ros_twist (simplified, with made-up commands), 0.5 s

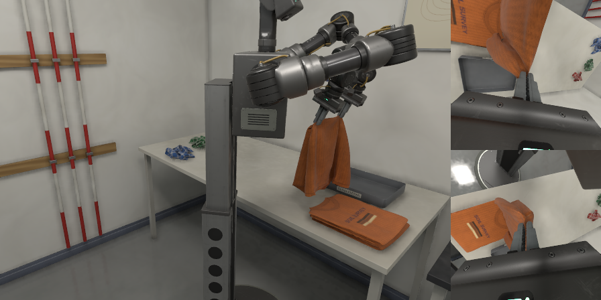R 264 125 440, -31 22 -92, -75 54 38, 5. L 381 286 440, -31 23 -92, -75 54 38, 3. Base. Camera 125 -1171 736, -18 93 -32, 98 19 1

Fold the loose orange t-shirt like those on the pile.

right_twist: {linear: {x: -0.065, y: 0.053, z: -0.023}, angular: {x: 0.11, y: 0.15, z: 0.00}}
right_gripper: {position: 0.004}
left_twist: {linear: {x: -0.065, y: 0.054, z: -0.023}, angular: {x: 0.12, y: 0.15, z: 0.00}}
left_gripper: {position: 0.002}
cmd_vel: {linear: {x: 0.000, y: 0.000}, angular: {z: 0.000}}
